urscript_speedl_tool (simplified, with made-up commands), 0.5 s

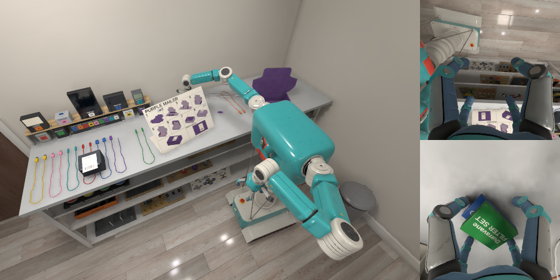R -172 959 1291, 0 100 1, 91 0 41, 96, tips 0 -55 124, 56 0 123, 0 55 123, -55 0 123. L 178 805 459, -11 97 22, -27 18 -94, 94, tips 0 54 123, 53 0 123, 0 -54 123, -54 0 123. Base. Camera 973, 0 73 69, 100 0 0

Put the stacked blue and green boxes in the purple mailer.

right: speedl(in_tool([0.000, 0.000, 0.000, 0.00, 0.00, 0.00]), a=5)
right: rq_move(72)
right: set_thumb([0.000, -0.007, 0.000])
right: set_index([-0.012, 0.000, 0.001])
right: set_middle([0.000, -0.011, 0.000])
right: set_ring([0.013, 0.000, 0.000])
left: speedl(in_tool([0.000, 0.000, 0.000, 0.00, 0.00, 0.00]), a=5)
left: rq_move(64)
left: set_thumb([0.000, 0.000, 0.000])
left: set_index([0.000, 0.000, 0.000])
left: set_middle([0.000, 0.000, 0.000])
left: set_ring([0.000, 0.000, 0.000])
set_base([0.000, 0.000, 0.000])
